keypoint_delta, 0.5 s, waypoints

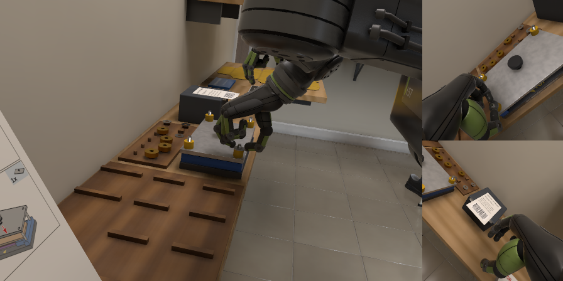R 164 215 1071, 0 100 0, -100 0 -6, 43, tips 15 18 125, 24 75 126, 6 76 125, -10 40 66, -22 39 60. L 78 273 675, -3 100 -2, 95 2 -30, 7, tips 18 -30 107, 18 -62 108, 6 -44 65, -10 -42 58, -22 -41 52. Base. Camera 327, 3 35 93, 100 -10 0

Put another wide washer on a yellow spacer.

R500500500t500500500i500501500m500500500l500500500 L500500500508500497492500503t500505500i499493500m500500507r500503505l500501505 B500500500
